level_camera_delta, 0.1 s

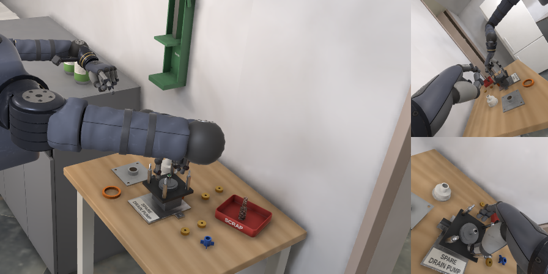R -1 843 1239, 1 100 -1, 79 0 61, 63, tips 15 8 125, 24 86 125, 6 86 125, -10 41 64, -22 40 58. L -231 758 1515, 43 77 -47, -52 64 57, 0, tips 32 -78 95, 29 -109 121, 6 -40 64, -10 -38 59, -22 -37 55. Camera 958, 6 50 86, 99 -12 0

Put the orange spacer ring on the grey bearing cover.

R498469500500500500501t500501500i500500500m500500500r500500501l501500501 L500500500t500499499i500499501m500500500r500500500l500500500
